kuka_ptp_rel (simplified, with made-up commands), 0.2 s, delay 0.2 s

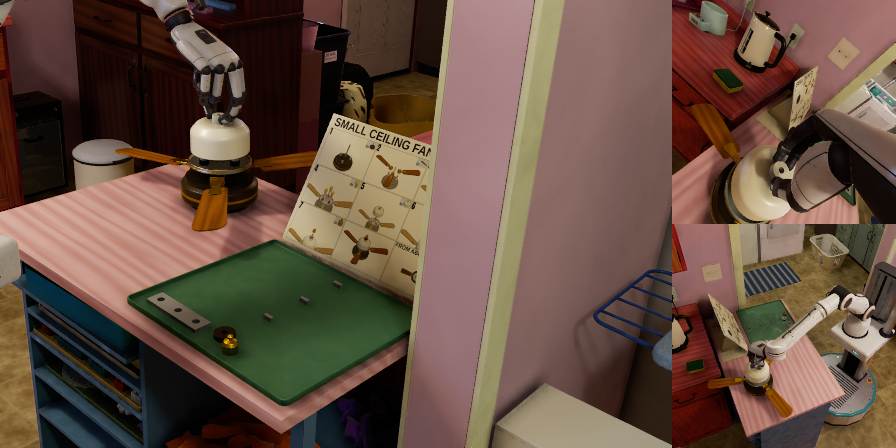R joints 2 43 63 -68 97 77, 741 -161 210, 2 -2 -100, -15 -99 2, 21, tips 21 46 176, 34 89 178, 8 89 177, -15 61 80, -31 60 72. Torso joints 564. Base. Camera -763 -1047 765, 84 33 -42, 39 -92 6

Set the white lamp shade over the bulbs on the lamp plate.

PTP_REL {A1 0.00, A2 0.23, A3 0.98, A4 0.37, A5 -1.25, A6 1.29}
GRIP(6.2)
